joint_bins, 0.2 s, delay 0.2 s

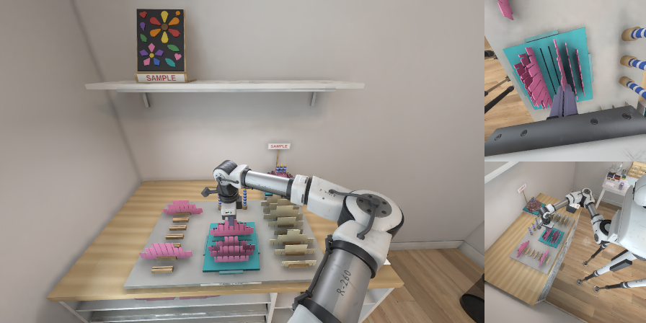R joints 53 103 -90 113 -79 87 -30, 690 23 116, 0 -4 -100, 100 -1 0, 0. Torso joints 642. Base. Camera 261 -3 620, 87 -3 -49, -4 -100 0

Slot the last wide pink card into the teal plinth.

128 128 127 129 127 127 130 1 128 128 128 128
